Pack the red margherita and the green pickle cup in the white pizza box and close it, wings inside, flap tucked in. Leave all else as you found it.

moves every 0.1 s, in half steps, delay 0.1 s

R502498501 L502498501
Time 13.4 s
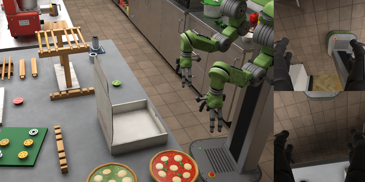C534 R579712608500600500516500401126t518426647i518574647m482574647r482426647e637673652 L597705508500600500484500599126t518574647i518426647m482426647r482574647e653670554

R502494501 L502494501
R502484501e500484500 L502482501e500484500
R503468502e500470500 L503468502e500470500
R503454502e500458500 L502454501e500460500
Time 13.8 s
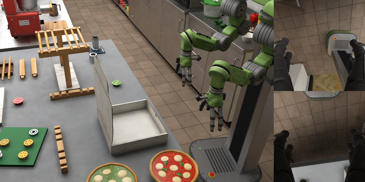C534 R579709608500600500516500401126t518426647i518574647m482574647r482426647e637671652 L597702508500600500484500599126t518574647i518426647m482426647r482574647e653668554

R502452501e500454500 L502450501e500458500
R502452501e498452499 L502450501e500458500
R500454503e500456500 L503454502e502458501
R500454503e500456500 L502454501e500458500
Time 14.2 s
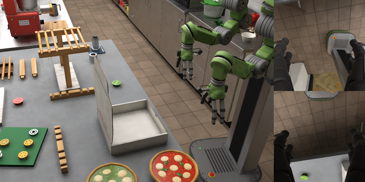C534 R579698608500600500516500401126t518426647i518574647m482574647r482426647e637661652 L597691508500600500484500599126t518574647i518426647m482426647r482574647e653658554

R502454501e500456500 L502454501e500458500
R502456501e500456500 L502454501e500458500
R502464501e502462501 L503462502e500460500
R503476502e502474501 L503474502e500472500
